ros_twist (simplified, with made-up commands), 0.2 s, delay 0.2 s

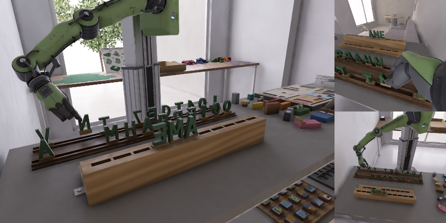R 116 -675 90, 27 46 -84, 86 -51 -1, 2, tips 15 34 125, 16 57 126, 7 44 72, -10 40 64. Base. Camera 699 -1086 321, -48 82 -32, 87 50 -3

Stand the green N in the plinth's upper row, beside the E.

twist: {linear: {x: 0.000, y: -0.114, z: 0.135}, angular: {x: 0.18, y: 0.10, z: -0.46}}
gripper: {position: 0.000}
thumb: {thumb_x: 0.000, thumb_y: 0.000, thumb_z: 0.000}
index: {index_x: 0.000, index_y: 0.000, index_z: 0.000}
middle: {middle_x: 0.000, middle_y: 0.000, middle_z: 0.000}
ring: {ring_x: 0.000, ring_y: 0.000, ring_z: 0.000}
cmd_vel: {linear: {x: 0.000, y: 0.000}, angular: {z: 0.00}}
